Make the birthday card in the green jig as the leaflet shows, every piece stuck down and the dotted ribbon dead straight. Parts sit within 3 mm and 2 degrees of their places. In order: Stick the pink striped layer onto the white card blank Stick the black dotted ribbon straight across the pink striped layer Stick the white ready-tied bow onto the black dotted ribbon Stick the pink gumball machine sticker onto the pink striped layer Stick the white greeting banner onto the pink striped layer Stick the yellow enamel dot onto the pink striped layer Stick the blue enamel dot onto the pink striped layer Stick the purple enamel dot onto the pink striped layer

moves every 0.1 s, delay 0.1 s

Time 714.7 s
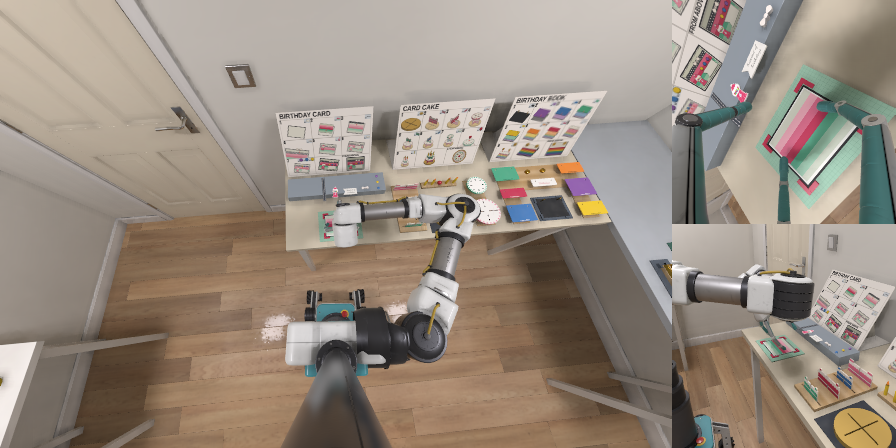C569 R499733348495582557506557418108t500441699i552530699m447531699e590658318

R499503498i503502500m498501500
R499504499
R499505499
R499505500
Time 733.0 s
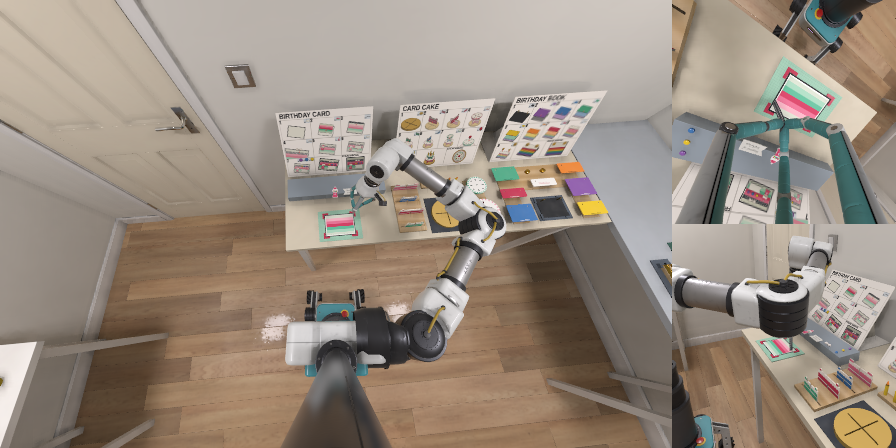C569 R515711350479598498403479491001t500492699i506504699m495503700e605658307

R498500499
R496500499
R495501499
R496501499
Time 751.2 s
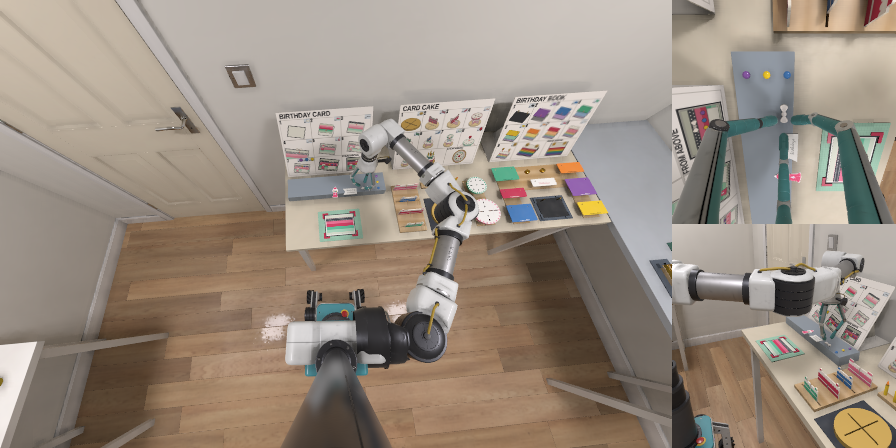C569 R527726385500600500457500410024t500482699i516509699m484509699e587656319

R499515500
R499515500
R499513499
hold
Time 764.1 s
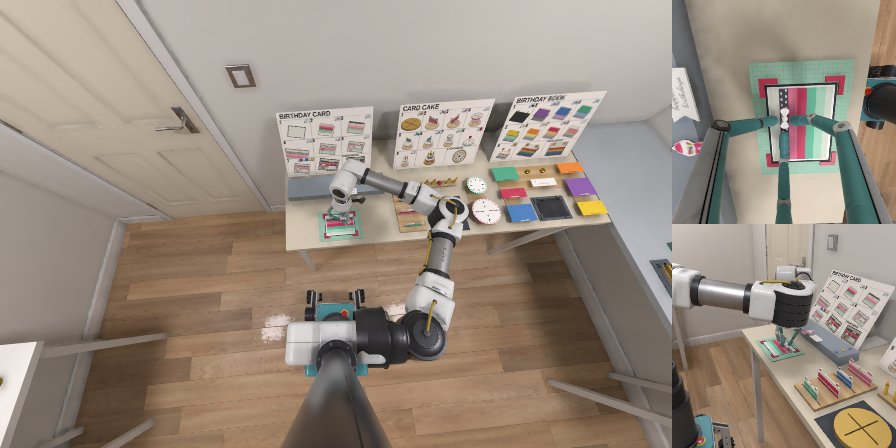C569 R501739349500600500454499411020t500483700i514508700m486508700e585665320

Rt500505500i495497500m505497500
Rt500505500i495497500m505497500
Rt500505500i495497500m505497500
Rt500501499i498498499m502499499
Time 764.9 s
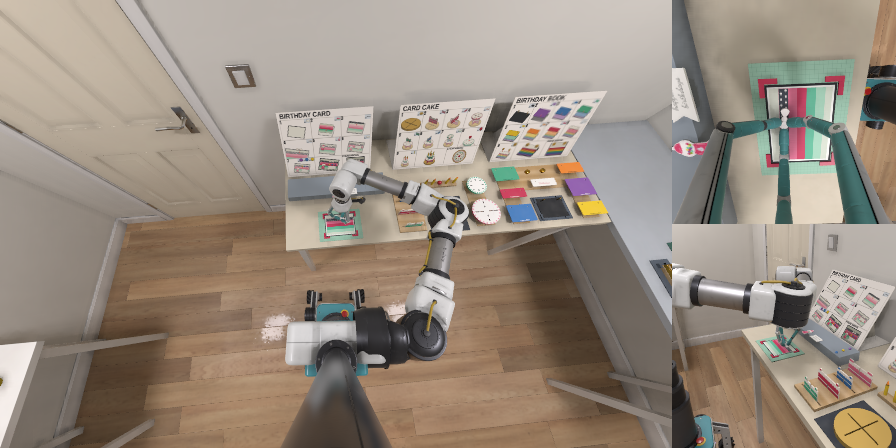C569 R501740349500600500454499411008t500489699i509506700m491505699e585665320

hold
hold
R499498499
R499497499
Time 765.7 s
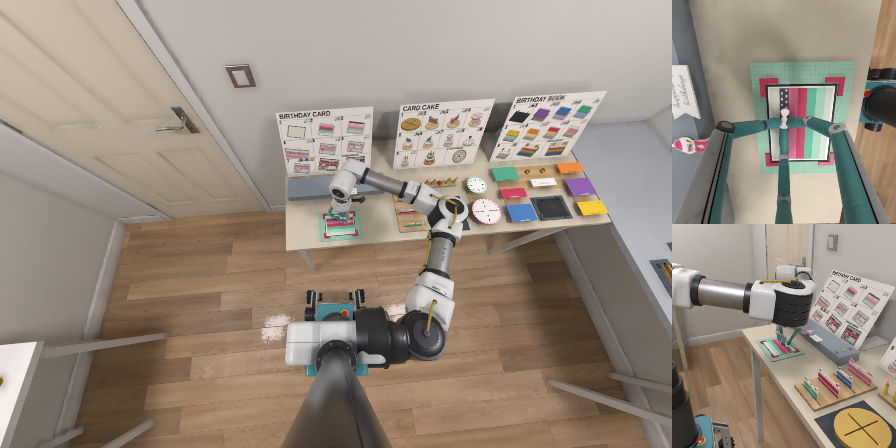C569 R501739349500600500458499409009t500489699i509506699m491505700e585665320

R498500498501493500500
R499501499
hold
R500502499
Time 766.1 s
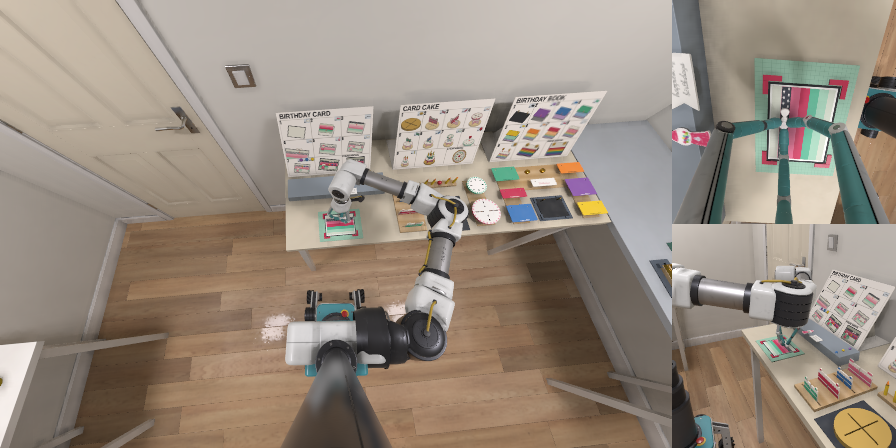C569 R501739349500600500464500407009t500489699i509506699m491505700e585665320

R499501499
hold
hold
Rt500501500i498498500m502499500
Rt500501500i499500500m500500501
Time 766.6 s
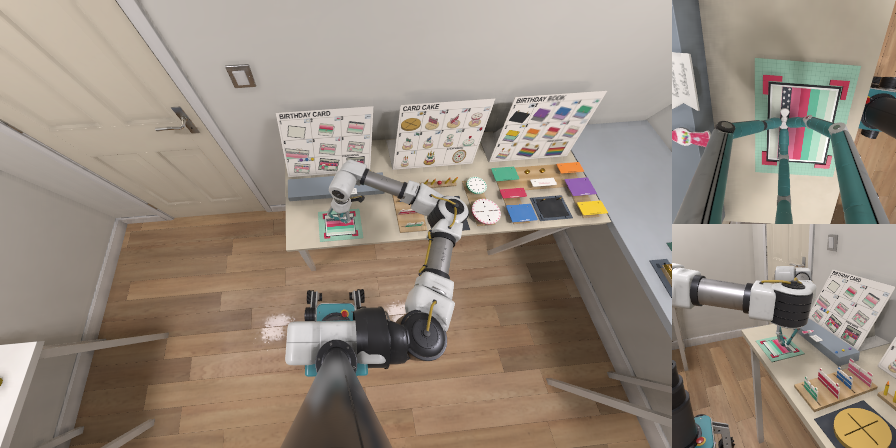C569 R500740349500600500464500407008t500489699i509506699m491505700e585665320

Rt500499500i501501500m499501500
Rt500498500i502501500m498501500
Rt500498500i502501500m497502500
Rt500498499i503502500m496502500
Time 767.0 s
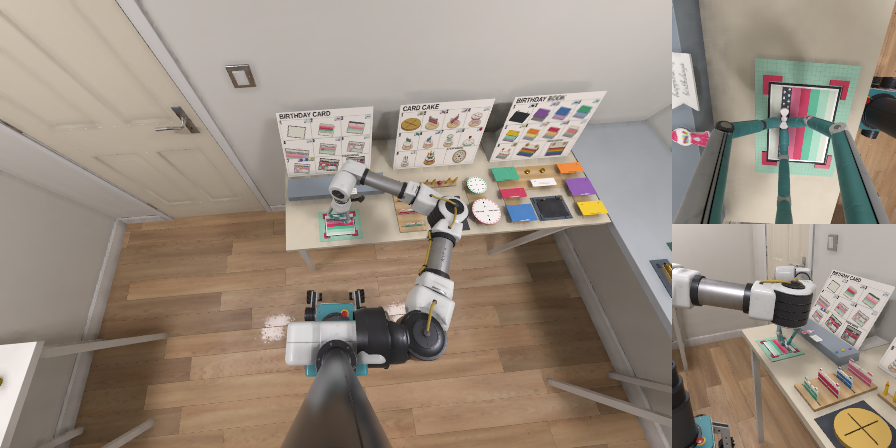C569 R500740349500600500464500407011t500487700i509506699m491506699e585665320

Rt500498500
Rt500499500i504502501m496502501
Ri502501500
Rt500501500m496502502
hold
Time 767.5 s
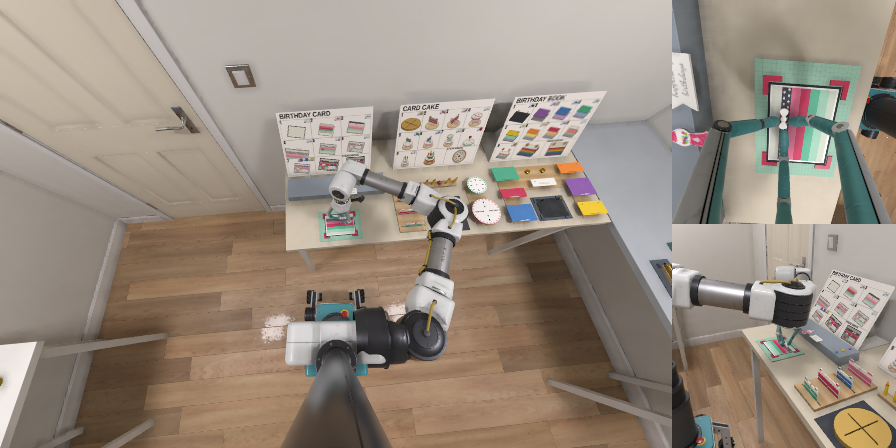C569 R500740349500600500464500407016t500486699i513508699m489506699e585665320

Ri499500500m496502502
Rm495503502
hold
R499499499
R499494499
R499489499m495503502
R499487499
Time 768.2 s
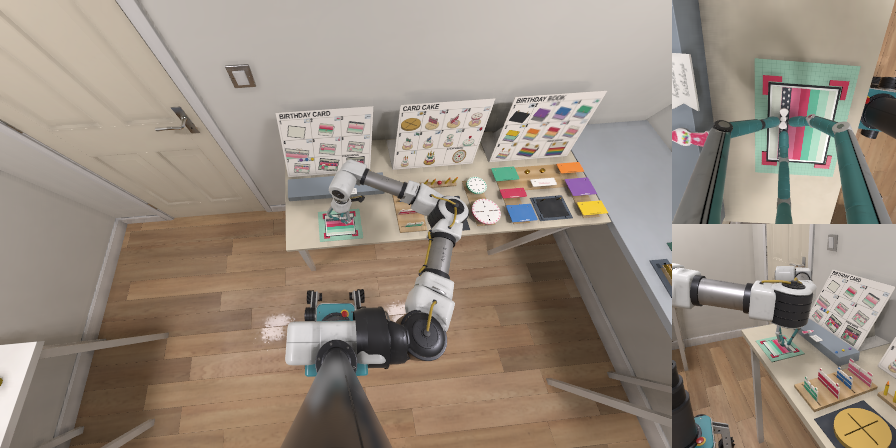C569 R500739349500600500464500407018t500486699i512508699m484509701e585664320

R500487499i501500500m501500499
R505491500t500499500m502499499
R512495502m502499499
R517498503
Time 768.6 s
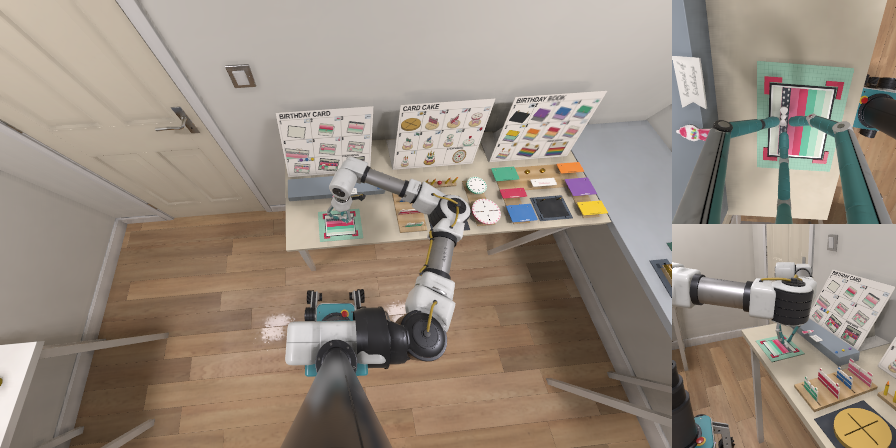C569 R502736349500600500464500407019t500485699i513508699m485509700e586663319

R519500504
R514503503m501499500
R507505501
R502506499
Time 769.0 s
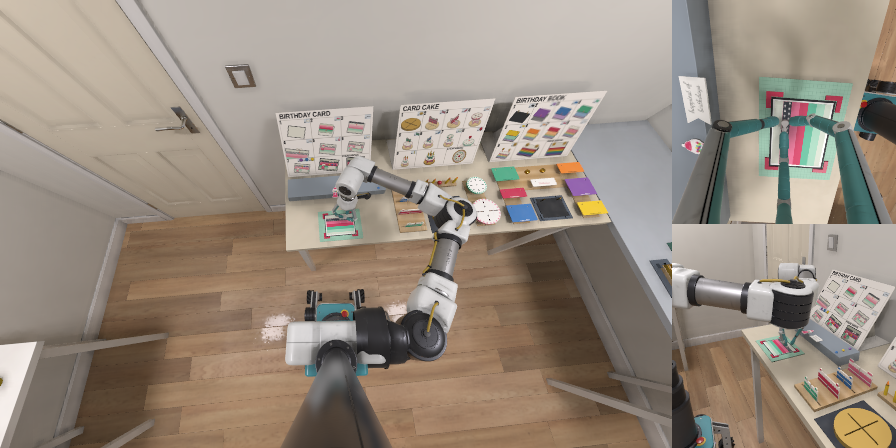C569 R507736350499600500464500407018t500485699i513508699m486508700e590663317

R500506499
hold
hold
hold
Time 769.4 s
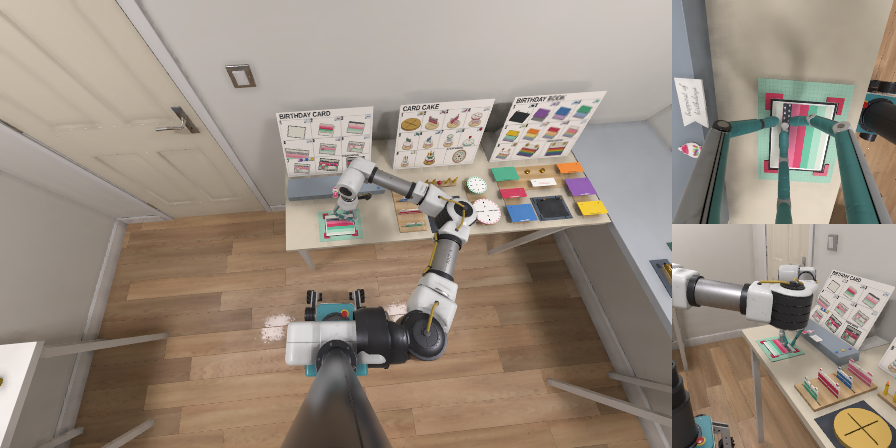C569 R507738351499600500464500407017t500485699i513508699m487507699e590664317

R500499499
R500496499m499501501
R499490500500497499500
R498484502500493499500t500497500i503501500m496503500
R496480507500482499500t500491500i508504500m492505500
R494480512500472500500t500486500i512507500m488507500
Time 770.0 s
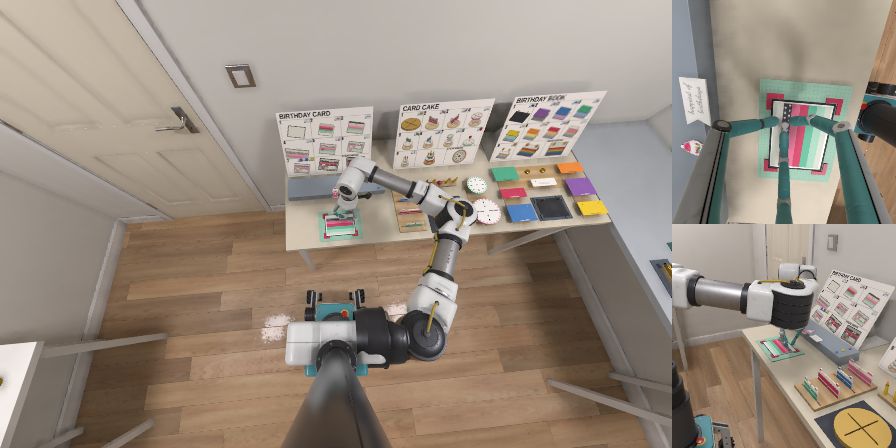C569 R507735351500600500468500405022t500483699i515509699m484509700e589662318

R492482517500462500500t500488500i511506500m490506500
R491482519500456500500m494503500
R490483520500452499500
R490484521500450500500e485487508
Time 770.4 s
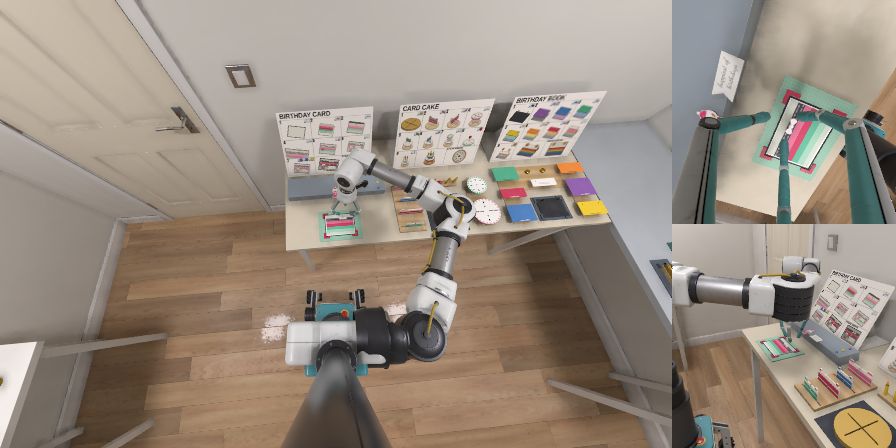C569 R505729356500600500508500400049t500469699i527515699m473516700e585659320

R489487522500450500500
R489490524500450500500
R488493525501450500500
R488496526501450500500
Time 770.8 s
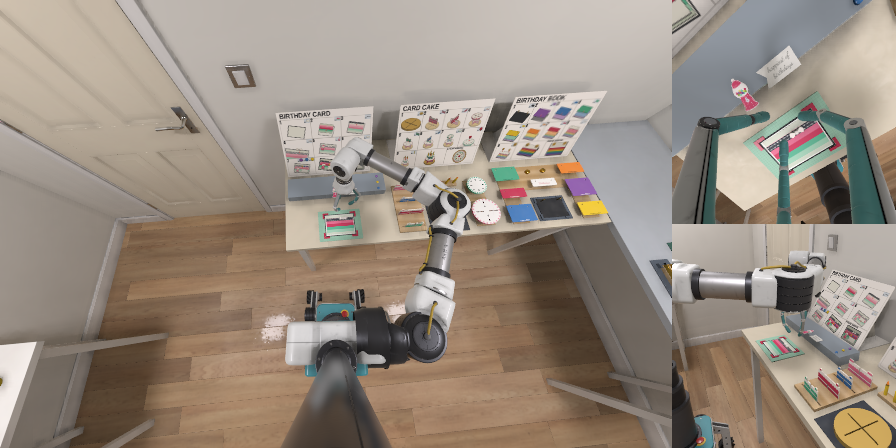C569 R502725364500600499559499419050t500469699i527515699m473515700e579655323

R488498526501449500500
R488499526500450500500
R488499526500450500500
R488499525501453500500
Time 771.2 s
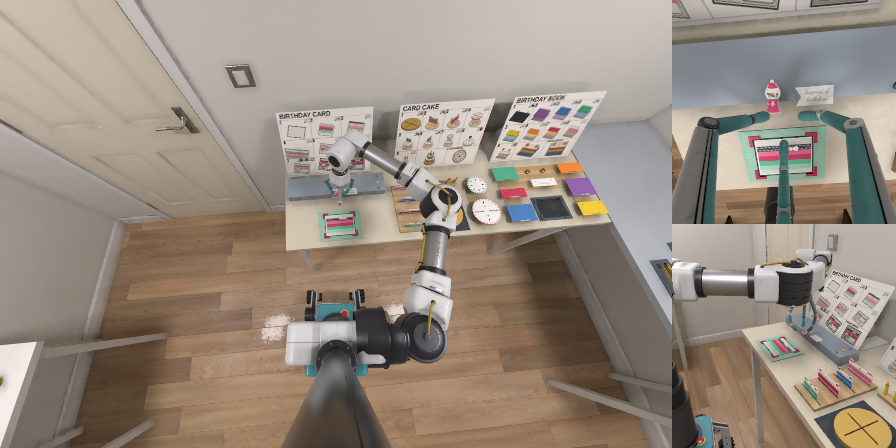C569 R498725372500600499593500463050t500469699i527515699m473515700e572654325

R491499520501461500500
R493498514501471500500
R496498508501482500500
hold
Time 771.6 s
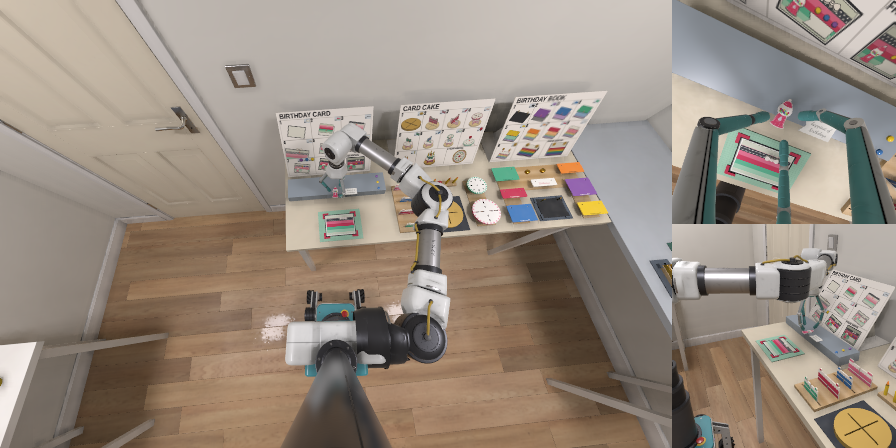C569 R496725379500600500600500504050t500469699i527515699m473515700e568654327

hold
hold
R499499499
hold
R499501499
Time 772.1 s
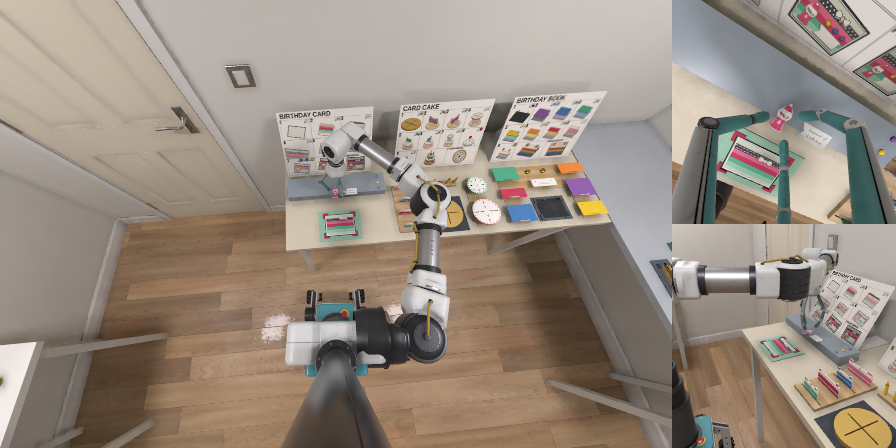C569 R496725380500600500600500509050t500469699i527515699m473515700e568654327

R500505499
R500510499
R500514499
R500515498
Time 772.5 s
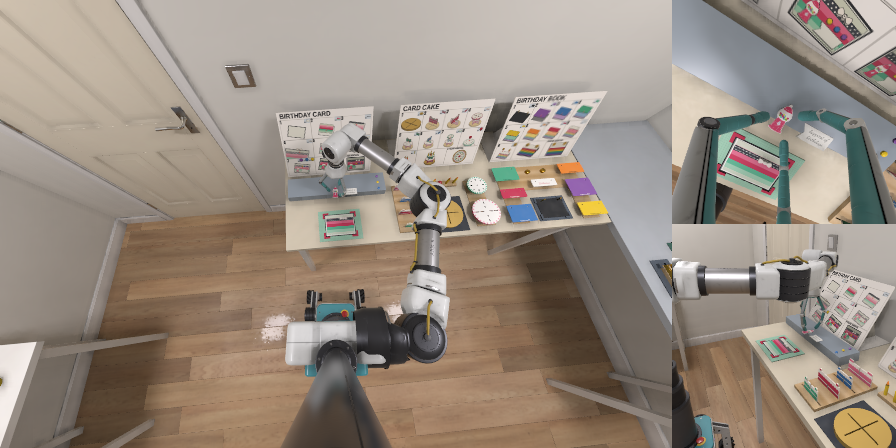C569 R496728380500600500600500509050t500469699i527515699m473515700e568655327

R500514498
R499510499
R499505499
hold
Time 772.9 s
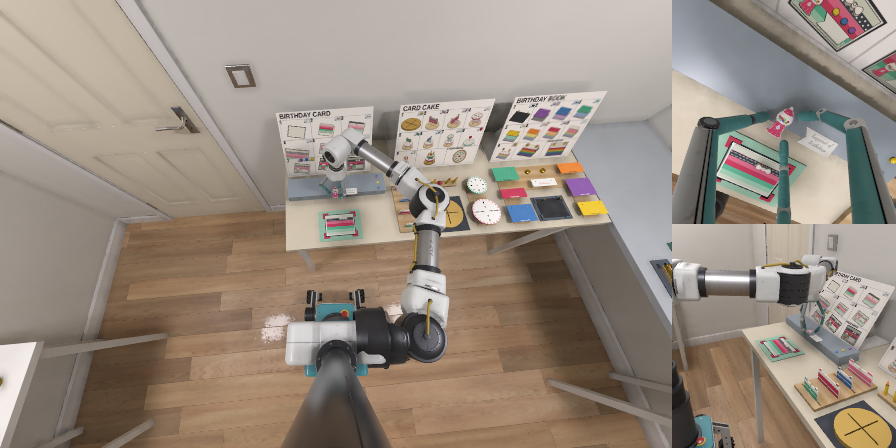C569 R496731380500600500600500509049t500469699i527516699m473515700e568657326

Rt500502500i498499500m503499500
Rt500508500i493496500m508496500
Rt500511500i490494500m511494500
Rt500511500i490494500m511494500
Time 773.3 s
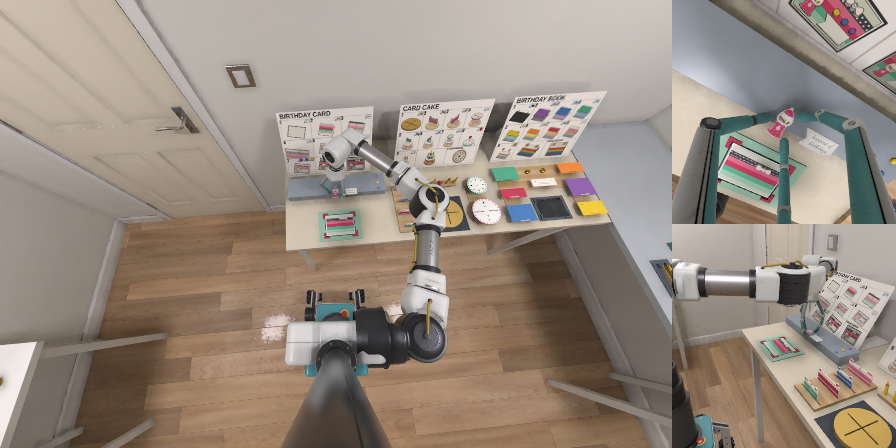C569 R496731380500600500600500509035t500476699i521512699m480512700e568657327

Rt500509501i491495501m505497500
Rt500499500i496498500m505496499
Ri495497500
R499500499t500505499i494496498m506495498
R499497499t500507499
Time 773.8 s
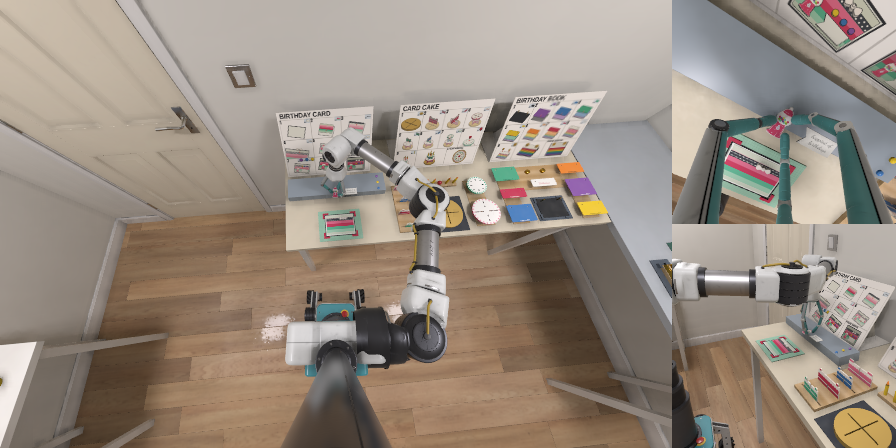C569 R496731380500600501600500509025t500479699i516509700m485510700e568657327

R498494498t500506499i495497498
R499490498m504495498
R499487498
R499487499
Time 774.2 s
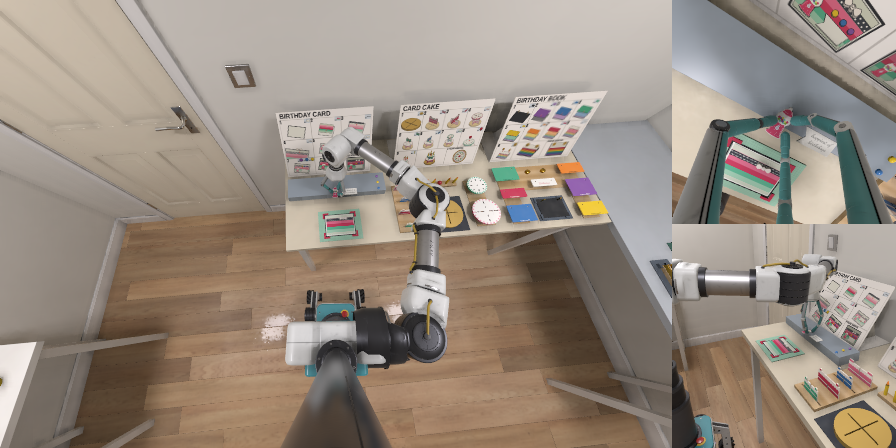C569 R496729379500600500600500509021t500482699i514510699m488510699e568656326

hold
hold
hold
hold
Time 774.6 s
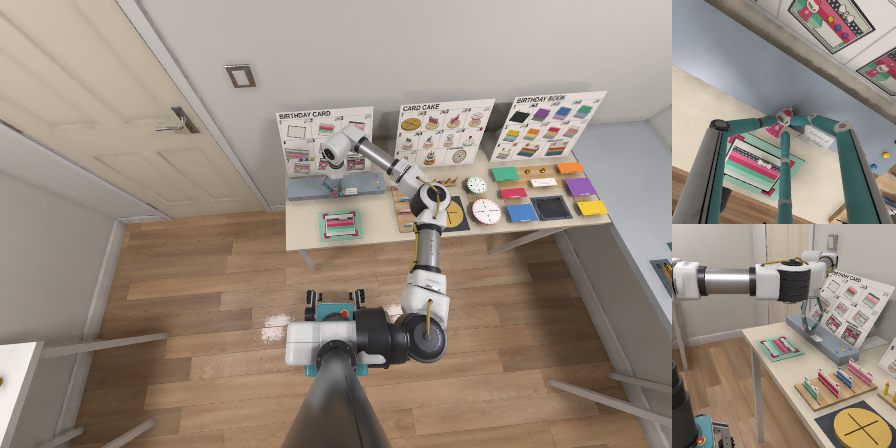C569 R496727380500600500600500509021t500482699i514509699m488510699e568655327

R499499493
R498499484
R497499468
R496499454
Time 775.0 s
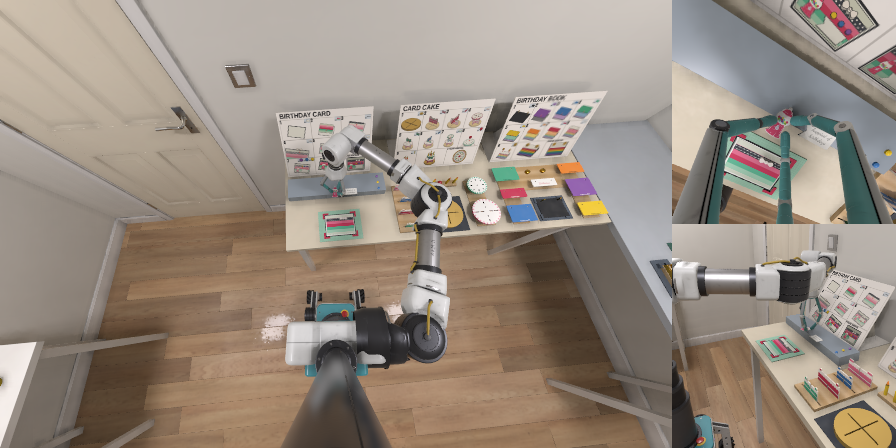C569 R495727376500600501600500509021t500482699i514509699m488510699e570655326

R496499444
R496499440499499500500
R496503440
R495507442
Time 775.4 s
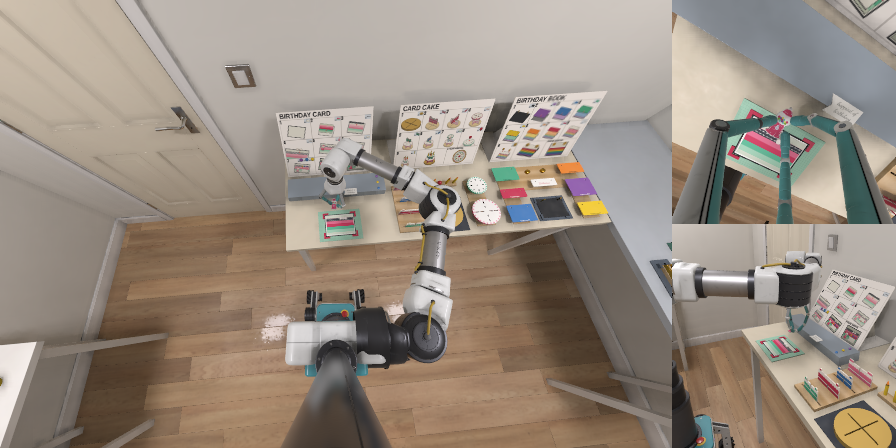C569 R494727358500600501600500509021t500482699i514509699m488510699e576656324

R496514446
R496520451
R497523461
R497524471
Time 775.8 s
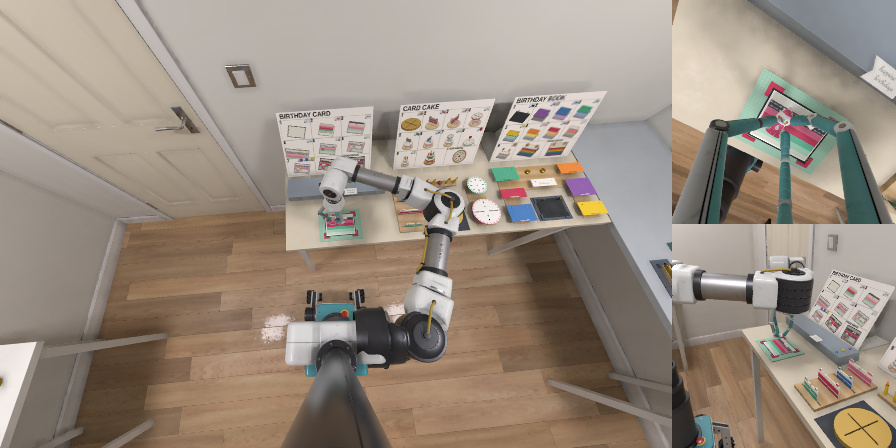C569 R493733342500600500600500510021t500482699i514509699m488510699e580660323

R498519483
R498513491
R499507496
hold
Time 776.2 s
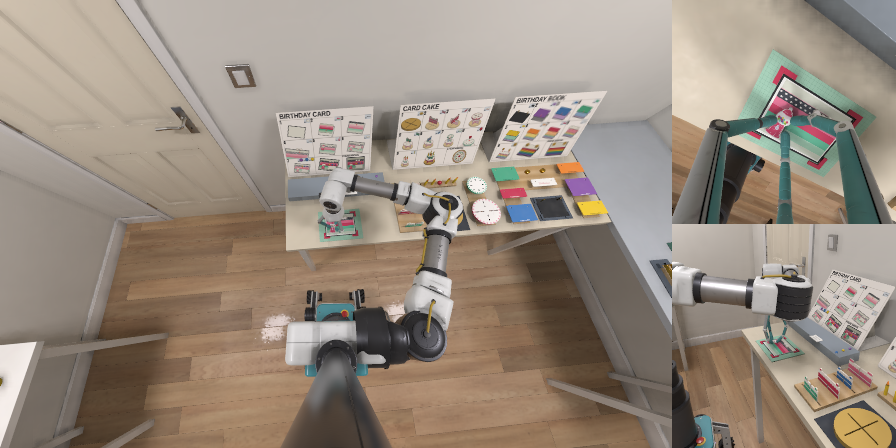C569 R493738338500600500600500510021t500482699i514509699m488510699e580663322

hold
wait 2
R499501498
R499502498
R499503498
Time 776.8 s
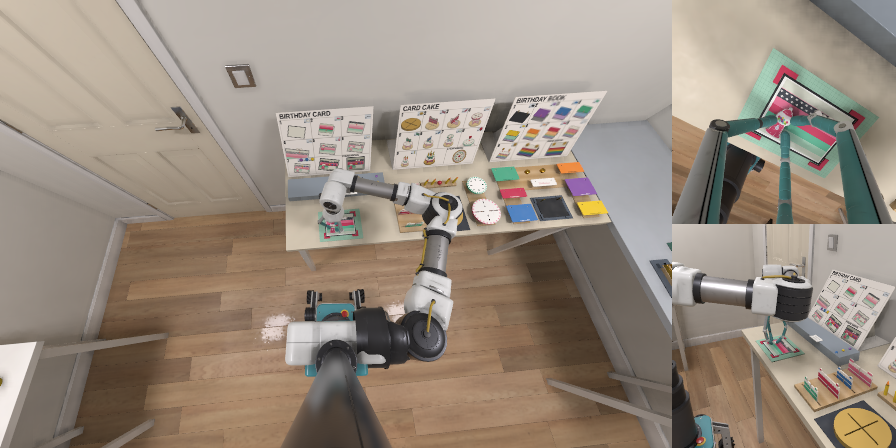C569 R493739338500600500600500510021t500482699i514509699m488510699e580663322

R499503498
hold
hold
R499502499t500501499i499498499m499498499
Rt500495500i505502500m493501500
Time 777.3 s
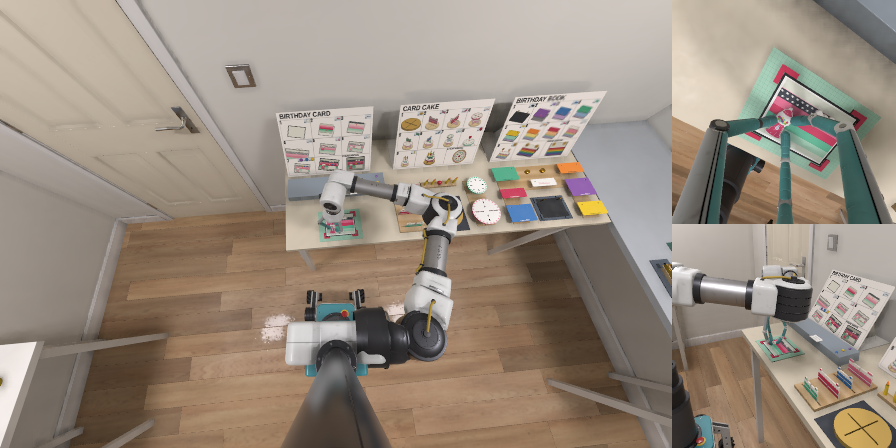C569 R493740338500600500600500510021t500482699i514510699m488510699e580663322

Rt500491500i509504500m489504500
Rt500491501i510504501m489504501
Rt500491502i505502501m494503501
Rt500496501i504502501
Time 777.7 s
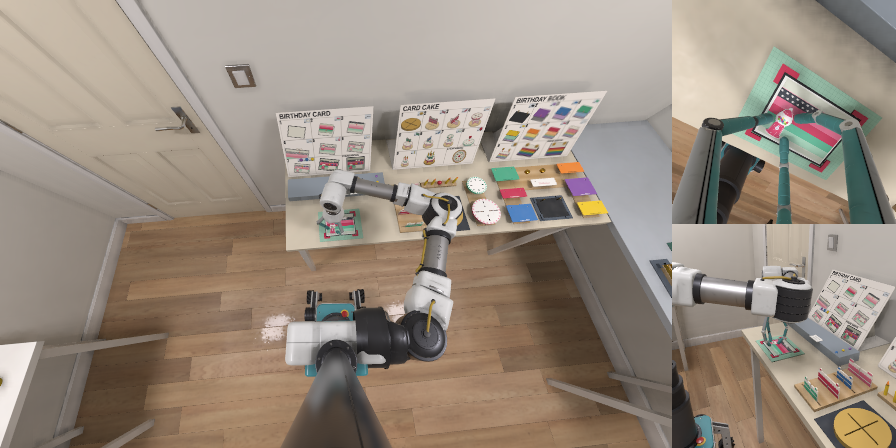C569 R493740338500600500600500510039t500473700i522513699m477513699e580663322

Rm498501501
Ri503502500
Ri503502501
Rm498501501
hold
R499501499t500499500
R499499499
R499496499m497501501
R499493499t500501500
R499492499i501500500m498501500
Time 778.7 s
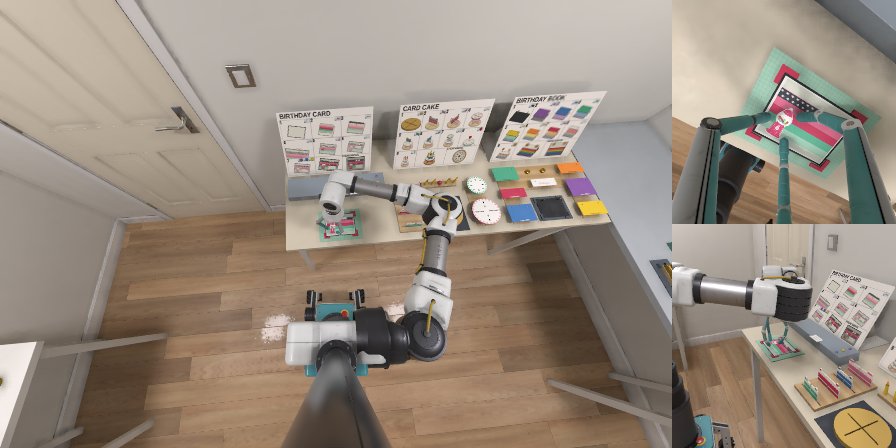C569 R493739338500600500600500510045t500471700i525515700m475514700e580663322

R501492499501500498500i499499500m501500500
R505494500501500494500t500501500m502499499
R508495501501500491500
R509497502501500488500
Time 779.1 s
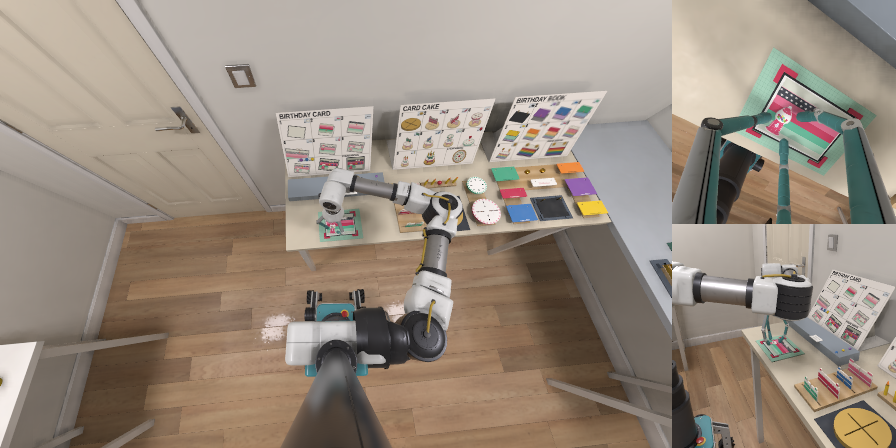C569 R494737338503600500599497510043t500472700i524514700m476514700e578661323

R508499502501500489500
R505503501i499500499
R503505500
R501506499
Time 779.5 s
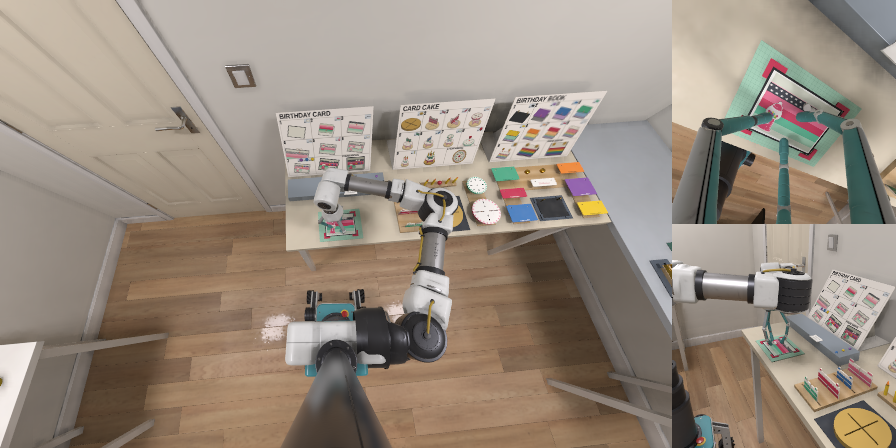C569 R497738339513599501599487510042t500473700i524514699m476514699e575660324

R500505499
R499504499
hold
hold
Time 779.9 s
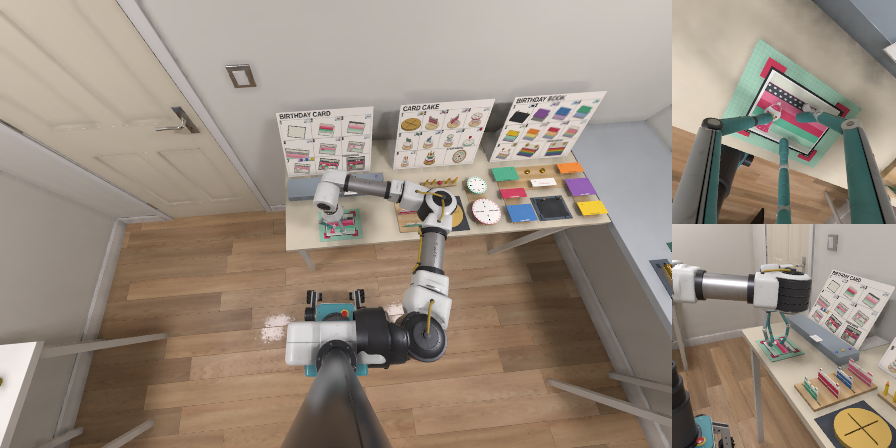C569 R497738339513599501599487510041t500474699i523514699m476514699e575660325

Rt500498501
Rt500497501
hold
R500501499
R500498499t500496501
R501492501500502499500
R502486503500505500500t500493501i503501500m497502500
R504480510501514501500t500493500i505502500m496503500
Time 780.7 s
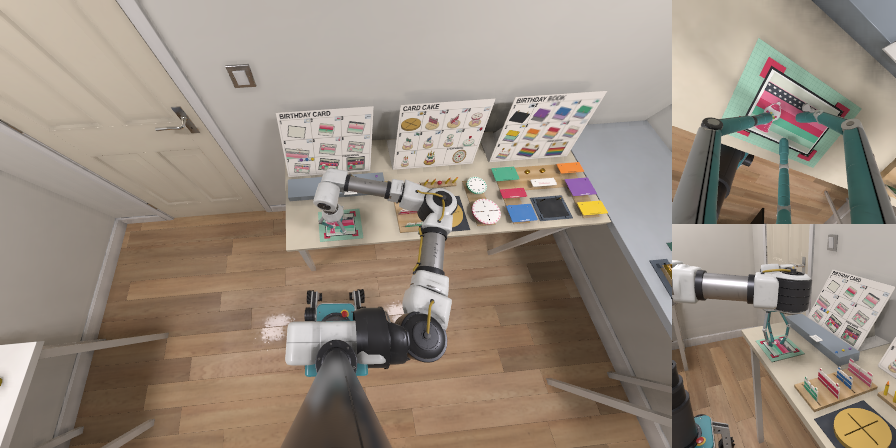C569 R497738339514599501599486509043t500471700i523514699m476514699e575659324

R506478518502523501500t500497500e508488498
R510477527502534502500t500501500m498501500
R512477533503541503500
R514478536503545503500
